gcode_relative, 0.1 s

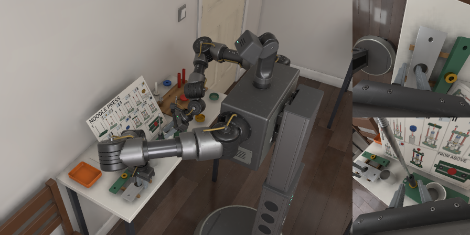R 465 32 104, 54 45 -71, 64 -77 0, 34. L 416 309 30, 0 0 -100, 100 4 0, 24. Base. Camera -260 1092 1322, 40 -64 -66, -85 -53 -1

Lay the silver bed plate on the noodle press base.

T2 G91 G1 X0.1 Y-0.2 Z-0.5
